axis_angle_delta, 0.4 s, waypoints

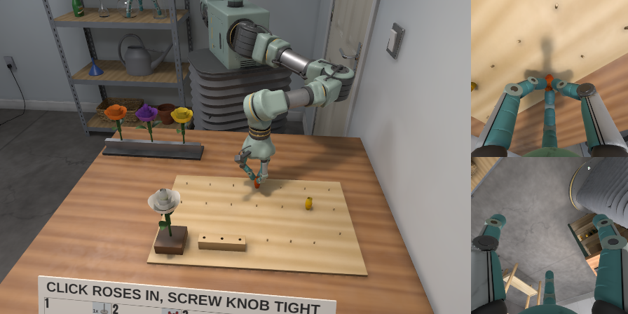R 348 -399 343, 0 0 -100, 0 100 0, 142, tips 0 -82 147, 71 41 147, -71 41 147. L 172 615 53, 0 0 -100, 87 -50 0, 9, tips 0 12 146, 11 -7 146, -12 -6 146. Base. Camera 492 1307 672, -28 -76 -58, -94 34 0

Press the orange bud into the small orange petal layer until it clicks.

right position: 0.0 -0.1 0.0; rotation: 0.28 -0.96 0.10 0.1
left position: 0.6 -1.3 5.0; rotation: -0.08 -0.22 -0.97 0.6; gripper: 0.0; thumb: 0.0 -1.4 -0.8; index: -1.8 1.0 -1.2; middle: 1.8 1.0 -1.2
base: 0.0 0.0 -0.1
